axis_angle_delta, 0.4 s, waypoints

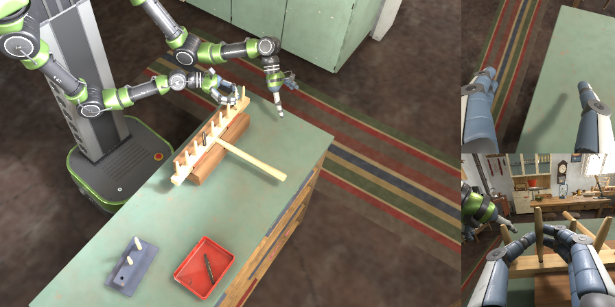R 558 263 139, 99 10 -7, 10 -99 3, 6, tips 0 -10 144, 12 14 146, -12 13 146. L 684 443 71, 48 23 -85, 32 -94 -8, 126, tips 0 75 145, 12 -74 147, -12 -74 147. Base. Camera 1264 -584 1406, -36 42 -83, 75 66 1

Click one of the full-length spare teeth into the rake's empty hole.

right position: 0.0 0.0 -0.8; rotation: 0.79 0.61 -0.04 0.5; gripper: 0.0; thumb: 0.0 3.0 -1.7; index: 0.0 -2.9 -1.6; middle: 0.0 -3.3 -2.0
left position: 0.0 -0.1 0.0; rotation: 0.74 0.05 0.67 0.2
base: 0.1 0.0 0.0
